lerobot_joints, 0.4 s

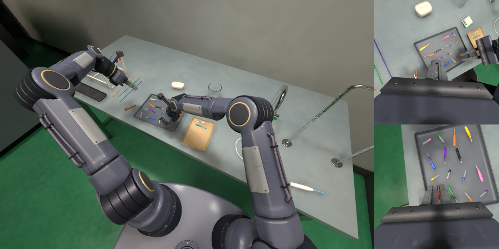R joints -36 77 15 64 -21 30 -24, 467 307 48, 10 49 -87, 98 -20 0, 18. L joints 53 40 26 60 2 74 109, 525 487 173, 30 -47 -83, -58 -78 23, 5. Torso joints 513. Camera 41 27 716, 54 19 -82, 33 -94 0
{"right_j1.pos": -36.1, "right_j2.pos": 76.7, "right_j3.pos": 14.6, "right_j4.pos": 64.3, "right_j5.pos": -21.2, "right_j6.pos": 30.2, "right_j7.pos": -23.7, "right_grip.pos": 16, "left_j1.pos": 53.0, "left_j2.pos": 39.9, "left_j3.pos": 25.5, "left_j4.pos": 59.8, "left_j5.pos": 1.6, "left_j6.pos": 73.7, "left_j7.pos": 109.2, "left_grip.pos": 5, "t1.pos": 513.0}

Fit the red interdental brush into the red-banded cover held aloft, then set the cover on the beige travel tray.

{"right_j1.pos": -35.5, "right_j2.pos": 80.0, "right_j3.pos": 14.1, "right_j4.pos": 62.5, "right_j5.pos": -21.5, "right_j6.pos": 28.6, "right_j7.pos": -24.2, "right_grip.pos": 16, "left_j1.pos": 53.0, "left_j2.pos": 39.8, "left_j3.pos": 25.5, "left_j4.pos": 59.9, "left_j5.pos": 1.6, "left_j6.pos": 73.6, "left_j7.pos": 109.2, "left_grip.pos": 0, "t1.pos": 513.1}
